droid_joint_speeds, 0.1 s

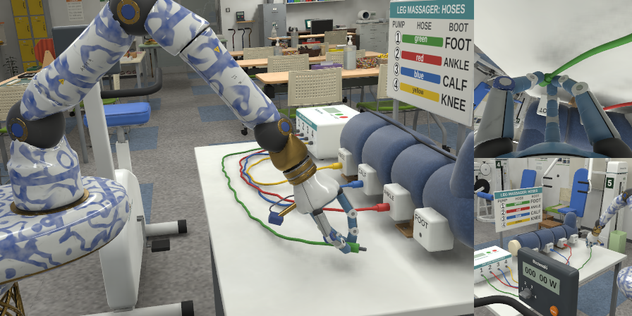R joints 47 45 11 98 -57 9 -29, 539 -395 48, 40 -35 -85, 74 67 7, 7, tips 0 -24 145, 5 2 147, -5 1 147. Torso joints 481. Base. Camera -9 -1039 480, 43 85 -30, 88 -46 -6

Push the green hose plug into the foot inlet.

[0.95, 0.88, 1.52, -0.92, 0.10, 0.80, -1.96, 0.69, 0.000, 0.000, 0.000, 0.000, 0.000, 0.000, 0.000, 0.000, 0.000, 0.000, 0.000, 0.000, 0.00]
